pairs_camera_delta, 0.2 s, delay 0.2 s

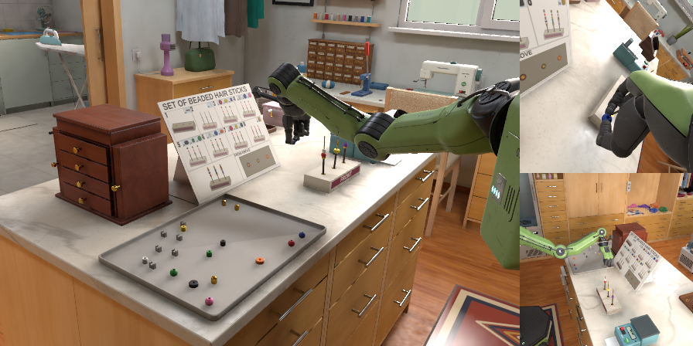R 98 -81 1339, 1 96 28, 44 -26 86, 3, tips 18 33 106, 19 58 108, 6 45 65, -10 42 58. Base. Camera 551, 4 -93 -36

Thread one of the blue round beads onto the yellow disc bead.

position x=+64 y=-36 z=+39 rotation rx=+4.1 ry=+15.8 rz=+8.5 grip=-3 thumb thumb_x=+0 thumb_y=+3 thumb_z=-2 index index_x=+1 index_y=-4 index_z=-2 middle middle_x=+0 middle_y=+0 middle_z=+0 ring ring_x=+0 ring_y=-1 ring_z=+0 | base forward=+0 left=+0 turn_left=+0.0
